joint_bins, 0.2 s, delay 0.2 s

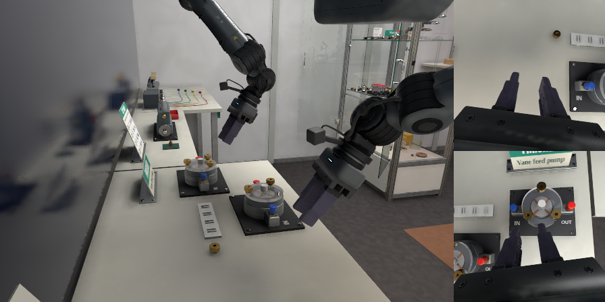R joints 85 27 -147 129 -45 -69 8, 320 -213 1001, 54 -6 -84, -11 -99 0, 29. L joints 31 68 -86 122 -4 -42 -106, 366 234 980, 52 -21 -83, -36 -93 1, 35. Torso joints 639. Base. Camera 742 681 1299, -41 -85 -33, -90 43 -1

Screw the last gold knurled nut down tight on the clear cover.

128 128 128 128 128 128 128 80 129 84 160 89 44 119 209 108 128 128 128 128
